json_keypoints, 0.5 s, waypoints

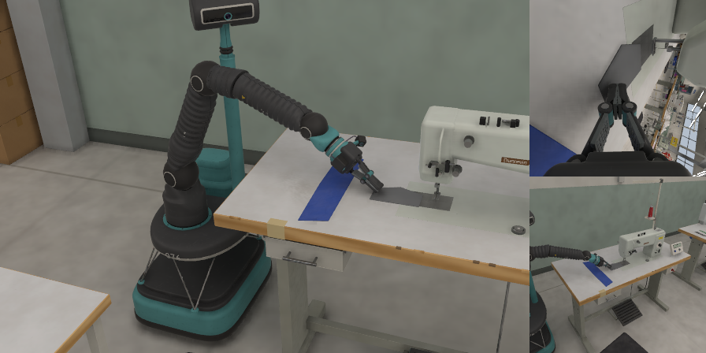R 250 728 771, 18 81 -56, 13 54 83, 0. Camera 1688 1066 1643, -79 -36 -49, -39 92 -6
{"arm": {"points": [227.9, 630.9, 838.4, 248.7, 722.5, 763.0, 251.3, 733.4, 779.6]}}

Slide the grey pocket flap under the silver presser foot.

{"arm": {"points": [228.1, 633.2, 831.1, 249.0, 724.7, 755.6, 251.6, 735.6, 772.2]}}
